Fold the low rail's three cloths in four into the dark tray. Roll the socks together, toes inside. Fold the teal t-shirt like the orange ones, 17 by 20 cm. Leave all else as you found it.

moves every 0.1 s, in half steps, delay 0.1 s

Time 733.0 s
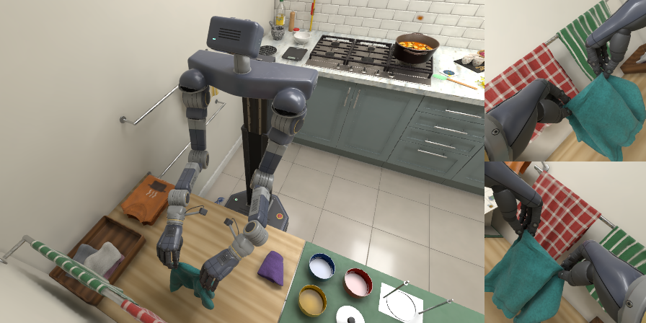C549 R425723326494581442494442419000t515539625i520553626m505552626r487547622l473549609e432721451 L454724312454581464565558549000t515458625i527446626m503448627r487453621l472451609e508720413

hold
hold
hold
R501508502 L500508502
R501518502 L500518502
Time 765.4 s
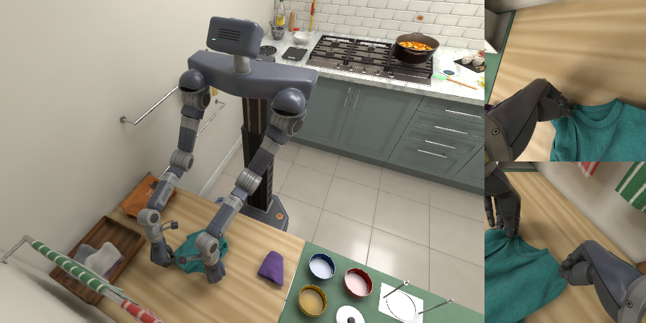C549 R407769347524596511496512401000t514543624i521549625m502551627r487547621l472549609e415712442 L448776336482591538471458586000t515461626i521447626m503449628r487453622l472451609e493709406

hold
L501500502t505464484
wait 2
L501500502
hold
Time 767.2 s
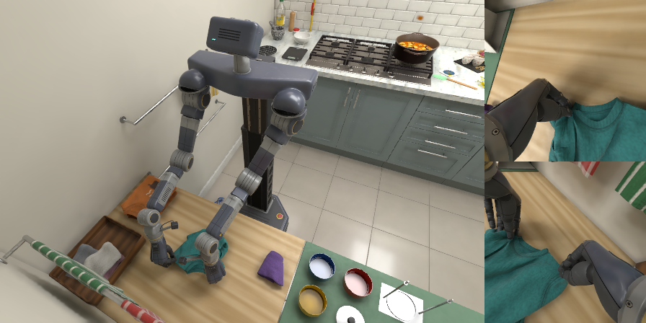C549 R407769347524596511496512401000t514543624i521549625m502551627r487547621l472549609e415712442 L448777336482591538471458586000t514460626i521446627m501450627r487453622l472451609e493709406

L501498502500500500500
hold
hold
hold
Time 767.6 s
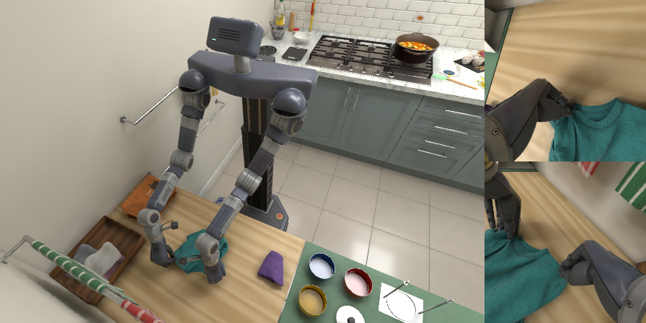C549 R407769347524596511496512401000t514543624i521549625m502551627r487547621l472549609e415712442 L448777336481590539471457586000t514460626i521446627m501450627r487453622l472451609e493709405

hold
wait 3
R501496502 L502492500496504499500
R501494502500500502500 L502484500494508499500
R503492505500502502500 L502482500494510499500
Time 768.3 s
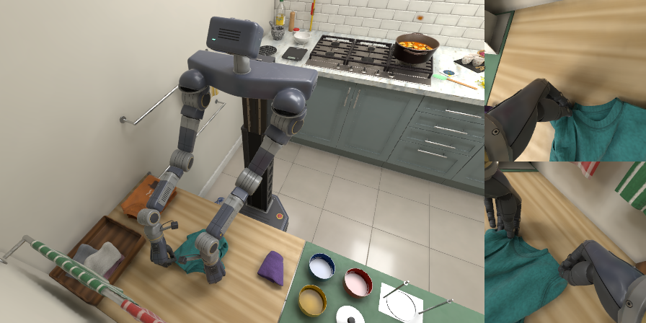C549 R407768347524597511496512401000t514543624i521549625m502551627r487547621l472549609e415712442 L448776336482591537473459587000t515460626i521446627m501450627r487453622l472451609e493709406

R503492505 L504482501494510499500
R503492505500502502500 L504482501494510499500
R503494505 L502482500494510499500
R503494503500502502500 L502482500494510499500
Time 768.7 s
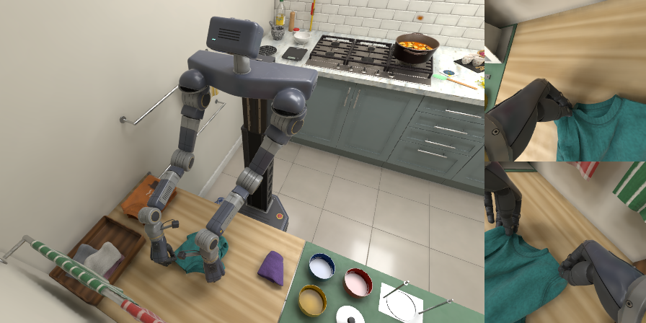C549 R407767348523597511495512401000t514543624i521549625m502551627r487547621l472549609e416713443 L449772335486593535479463591000t515460626i521446627m501450627r487453622l472451609e494711408

R501492504 L504482501494512499500
R502488507498504501500 L504482501494516500500
R504484509497506503500 L502480500491520504500
R506484510497506503500 L502476500489522503500
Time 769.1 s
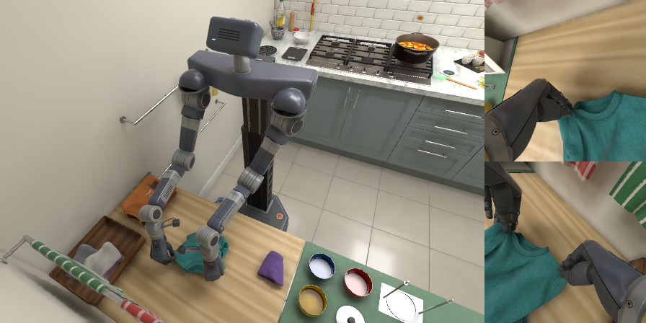C549 R407765349522597509492511401000t514543624i521549625m502551627r487547621l472549609e416714445 L449768335490594531489468594000t515460626i521446627m501450627r487453622l472451609e495712410

R506482510497506503500 L502478500489522503500
R504482509497506503500 L500478500491522504500
R504484509497506503500 L502478499491522504500
R504484509497506503500 L504478499489522503500
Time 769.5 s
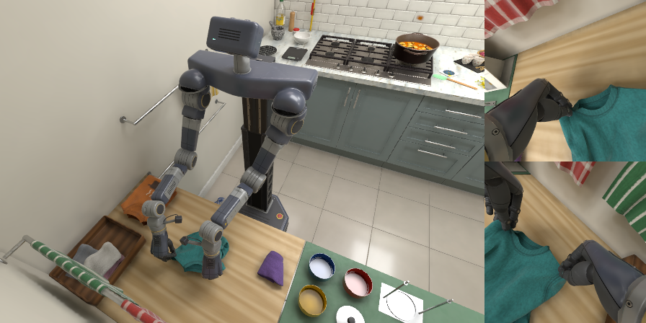C549 R408761350519598505487508401000t514543624i521549625m502551627r487547621l472549609e418717449 L449764334492597525506475597000t515460626i521446627m501451626r487453622l472451609e498715412

R504484509497506503500 L504478501489522503500
R506484510497504503500 L502478500489524503500
R506484510497504503500 L502478500491524504500
R504484507497506503500 L502478500491522504500
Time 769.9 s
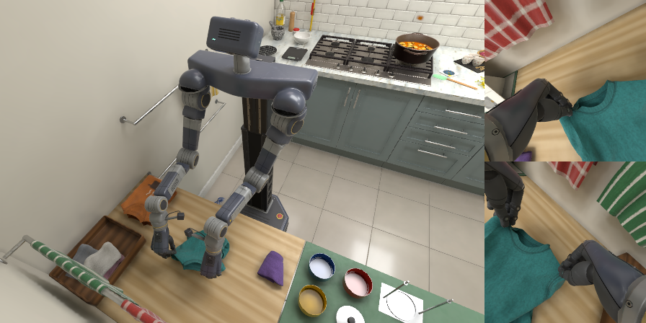C549 R409758352517598503483506402000t514543624i521549625m502551627r487547621l472549609e419719452 L449759334494598518524484596000t515460626i521446627m502451626r487453622l472451609e501718414

R504486507497506503500 L504480501491520504500
R502490507 L502488500493512502500
L502494500
hold
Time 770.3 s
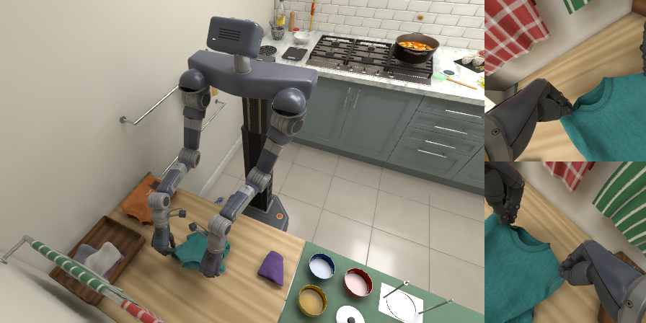C549 R409756353515599500480503402000t514543624i521549625m502551627r487547621l472549609e421720454 L450756333494599513536490593000t516460626i521446627m502451626r487453622l472451609e504719415

hold
hold
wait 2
R504480507497502503500 L504480507495502503500e498502510
R507460514494502507500 L505460514491504504500
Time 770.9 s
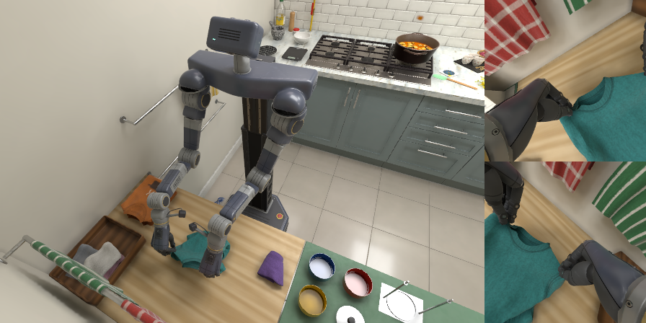C549 R409756353516599500480504402000t514543624i521549625m502551627r487547621l472549609e420720454 L450756333494599513535490593000t516460626i521446627m502451626r487453622l472451609e504719415

R508454518492502508500 L506454518489506503500
R508454517492502508500 L506454518489506503500
R506454516494502507500 L506454518488504505500
R505454514494502507500 L504454516488504505500
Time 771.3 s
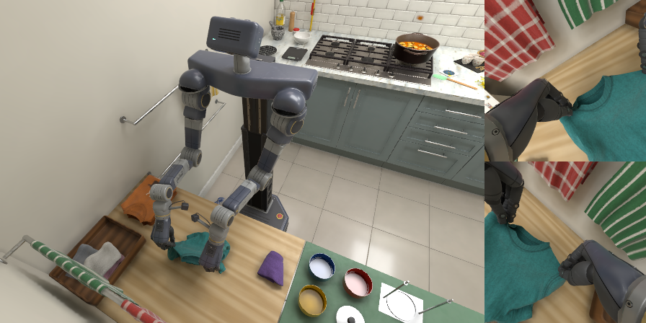C549 R410747356510599495478497403000t514543624i521549625m502551627r487547621l472549609e422722457 L451747336491599506539498592000t516459626i521446627m502451626r487453622l472451609e505721419

R505456514492502506500 L504456516489504503500
R506456516492502506500 L504456516489506503500
R508454518492502506500 L506456516489506503500
R507454514492502506500 L506454516488504505500
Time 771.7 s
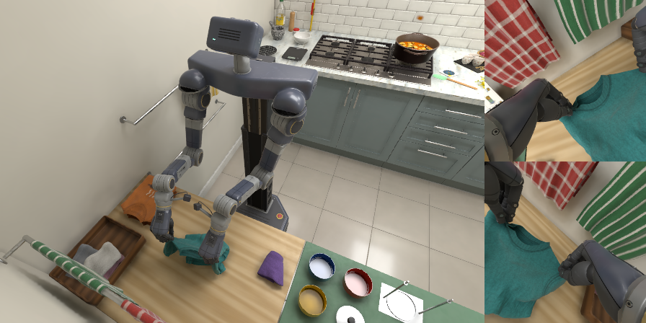C549 R411737359505599489477490403000t514543624i521549625m502551627r487547621l472549609e423723459 L451737339488599497542508590000t516459626i521446627m502451626r487453622l472451609e508723422

R502456507492502506500 L502454509488504505500m503510495
R498456501493502504500 L498456500491504504500
R497454497491504504500 L495456495491504504500
R495454497491504504500 L495454497491504504500
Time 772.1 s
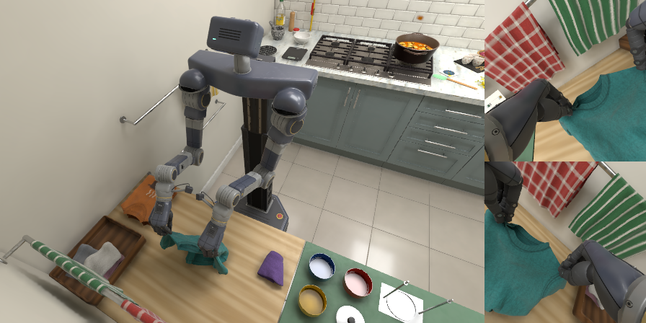C549 R411727360500598483475483405000t514543624i521549625m502551627r487547621l472549609e423723459 L451727340485598489545517588000t516459626i521446627m502452626r487453622l472451609e509723422

R497454497491502504500 L496454499491504504500
R496454499489502503500 L496454499491504504500
R496454499489502503500 L497454497491504504500
R494454499490504506500 L497454497489502503500
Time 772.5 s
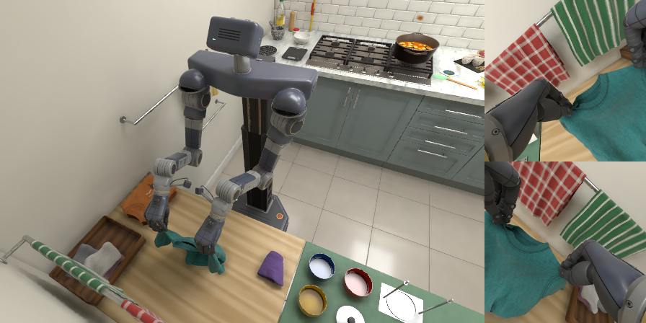C549 R410717359497597475474475407000t514543624i521549625m502551627r487547621l472549609e423722457 L450717339481597482547524585000t516459626i521446627m502452626r487453622l472451609e506722420

R497454497490504506500 L497456497489502503500
R499456498491502504500 L497454497490504506500
R496454499491502504500 L497454497490504506500
R495454497491502504500 L497456497491504504500
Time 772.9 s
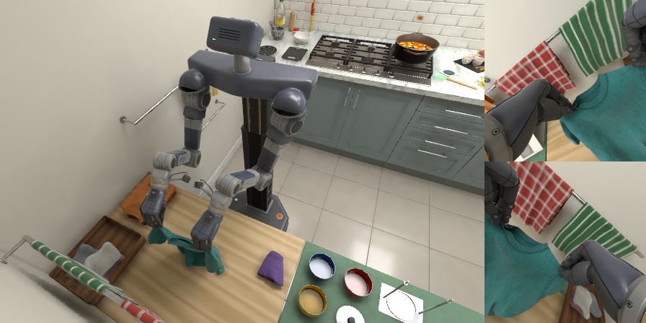C549 R408707358493594468473467409000t514543624i521549625m502551627r487547621l472549609e421721454 L449707338478594475548533582000t516459626i521446627m502452626r487453622l472451609e504720418

R492458490491502504500 L492456492491502504500
R489458485493502504500e481482479 L489458485493500502500
R488458481493500502500e477480476 L488458481493500502500
R487460480493500502500 L487460480493500504500
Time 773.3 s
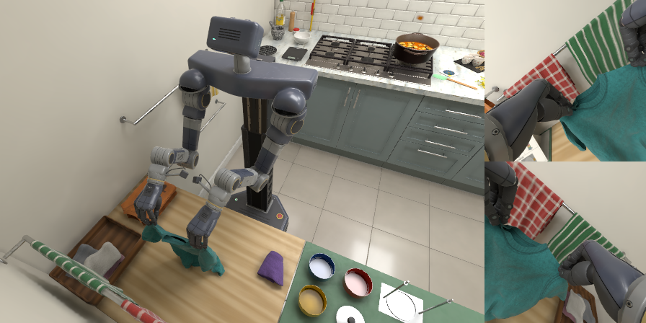C549 R406697355490592462472461412000t514543624i521549625m502551627r487547621l472549609e419718450 L447697335475592470548539579000t516459626i521446627m502452626r487453622l472451609e500717415

R486460482493500504500 L488460481493500504500
R488458482493500504500 L488458481493500504500
R490456481493500504500 L488456481493500504500
R490456481493500504500 L488458481493500504500e475476483
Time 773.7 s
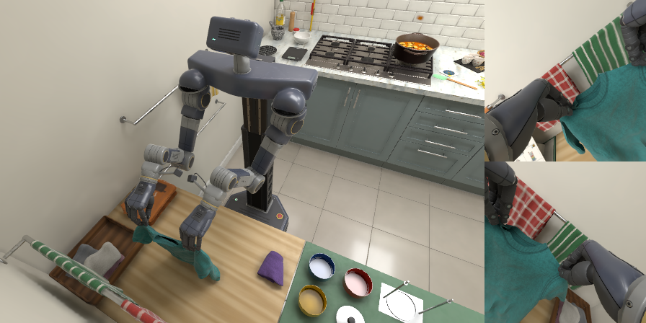C549 R403688350488590457473456414000t514543624i521549625m502551627r487547621l472549609e415714445 L443688330473590465547544576000t516459626i521446627m502452626r487453622l472451609e496713410

R488458481493500502500 L488458482493500502500
R488458481493500502500 L488458482493500502500
R488458481493500504500 L488458481491500504500
R490462483493500504500 L490462483493500504500
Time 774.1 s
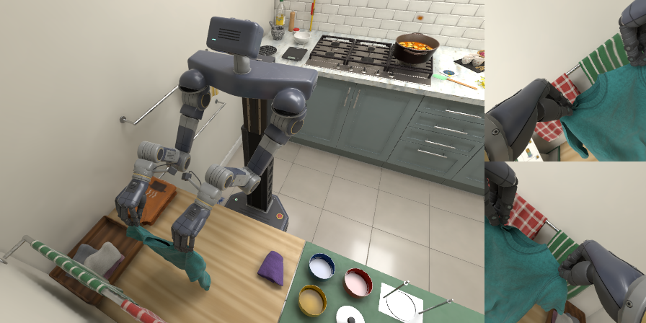C549 R400679345486587453474451417000t514543624i521549625m502551627r487547621l472549609e412708439 L440679325471587460546549574000t516459626i521446627m502452626r487453622l472451609e491708406

R494476490 L494476490
hold
hold
L503498503
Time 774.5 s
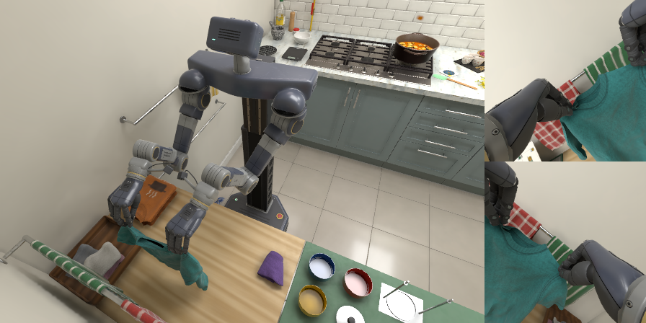C549 R398674342484585450475448418000t514543624i521549625m502551627r487547621l472549609e411705436 L438674322469585458545552572000t516459626i521446627m502452626r487453622l472451609e489705404

hold
R501498502
hold
L504498501
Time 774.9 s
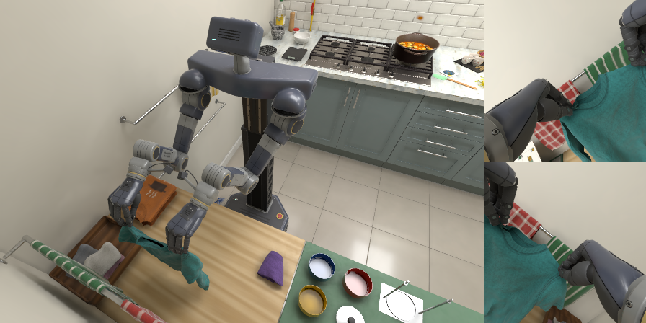C549 R398674342484585450475448418000t514543624i521549625m502551627r487547621l472549609e411706436 L438674322469585458545552572000t516459626i521446627m502452626r487453622l472451609e489705404

hold
hold
hold
hold
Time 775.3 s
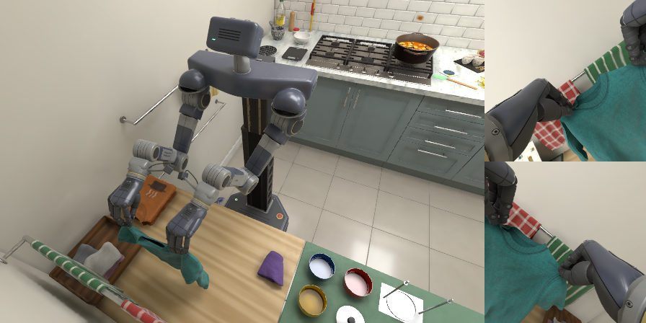C549 R398674342484585450475448418000t514543624i521549625m502551627r487547621l472549609e411706436 L439674322469585458545552572000t516459626i521446627m502452626r487453622l472451609e489705404

hold
hold
hold
hold
